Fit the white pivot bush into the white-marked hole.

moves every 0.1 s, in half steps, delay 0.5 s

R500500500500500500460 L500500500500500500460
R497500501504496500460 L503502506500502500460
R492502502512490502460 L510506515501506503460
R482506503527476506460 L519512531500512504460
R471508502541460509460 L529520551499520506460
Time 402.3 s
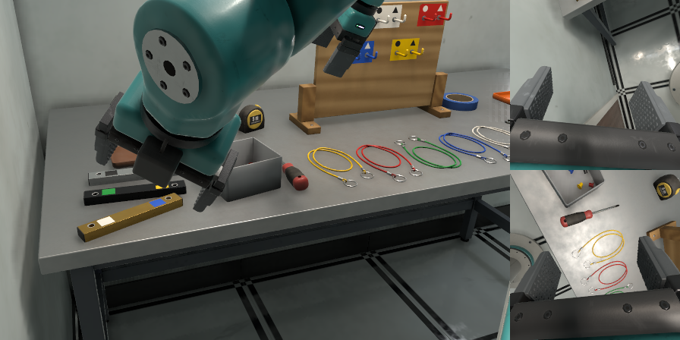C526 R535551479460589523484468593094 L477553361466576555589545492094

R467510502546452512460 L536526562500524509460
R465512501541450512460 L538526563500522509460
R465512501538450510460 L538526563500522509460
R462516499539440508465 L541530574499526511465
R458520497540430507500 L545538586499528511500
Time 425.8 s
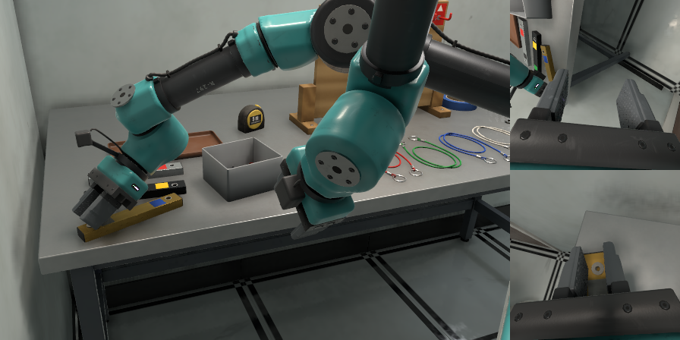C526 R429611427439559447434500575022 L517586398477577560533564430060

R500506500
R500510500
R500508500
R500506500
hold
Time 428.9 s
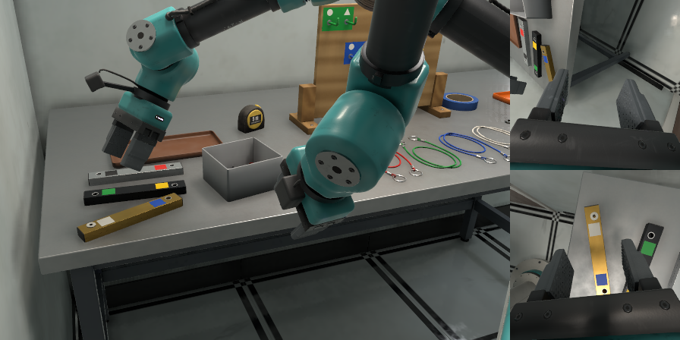C526 R444589441457582462434500575060 L517586398477577560533564430060

done
